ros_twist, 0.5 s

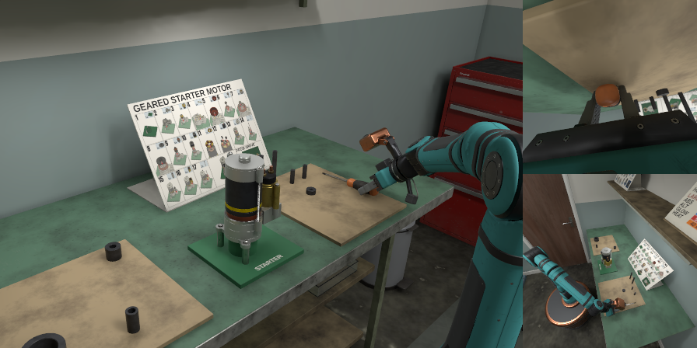R 470 -441 26, 70 -12 -71, 18 98 0, 32. Base. Camera 8 739 654, 52 -73 -44, -80 -59 4

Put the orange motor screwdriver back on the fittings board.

twist: {linear: {x: 0.000, y: -0.001, z: -0.001}, angular: {x: 0.00, y: 0.00, z: 0.00}}
gripper: {position: 0.050}
cmd_vel: {linear: {x: 0.000, y: 0.000}, angular: {z: 0.000}}
